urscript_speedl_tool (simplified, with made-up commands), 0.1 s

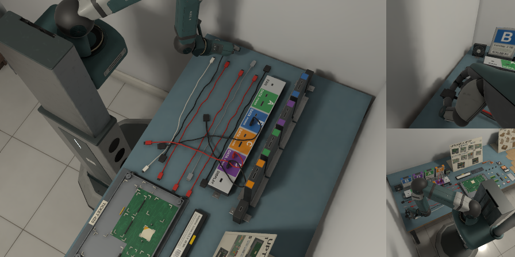R 35 1399 1048, 23 78 58, 93 -1 -37, 9, tips 18 30 106, 18 63 108, 6 45 63. Base. Camera 1431, -7 89 45, 100 7 0

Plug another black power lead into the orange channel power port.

speedl(in_tool([0.003, 0.091, -0.178, -0.21, -0.01, 0.24]), a=5)
rq_move(255)
set_thumb([0.000, 0.000, 0.000])
set_index([0.000, 0.000, 0.000])
set_middle([0.000, 0.000, 0.000])
set_base([0.000, 0.000, 0.00])
